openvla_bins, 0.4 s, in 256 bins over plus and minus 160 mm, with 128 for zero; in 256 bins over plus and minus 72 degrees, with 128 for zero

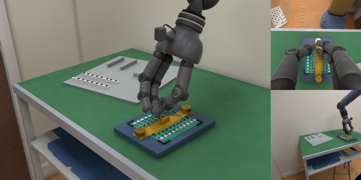R 44 34 706, -38 92 8, -61 -31 73, 0, tips 0 -12 177, 15 9 178, -15 10 178. Camera 1189, -5 -91 -41

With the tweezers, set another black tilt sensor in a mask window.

90 103 163 130 125 123 0 128 128 128 128 128 128 128 129 128
